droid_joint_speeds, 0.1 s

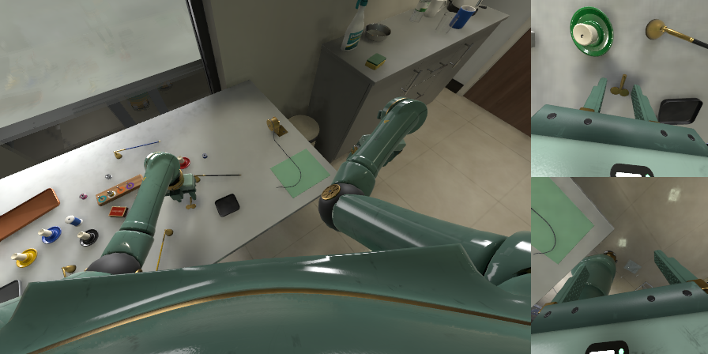R joints 38 -18 51 87 100 121 92, 439 -364 161, 0 0 -100, 0 -100 0, 110. L joints 18 7 -9 71 41 -104 43, 426 255 35, -1 1 -100, 9 -100 -1, 42. Torso joints 458. Base. Camera 98 -5 728, 49 -4 -87, -8 -100 0

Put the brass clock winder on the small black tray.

[0.00, 0.00, 0.00, 0.00, 0.00, 0.00, 0.00, 0.00, 0.01, -0.01, -0.05, -0.11, -0.05, 0.13, -0.03, 0.62, 0.000, 0.000, 0.000, 0.00]
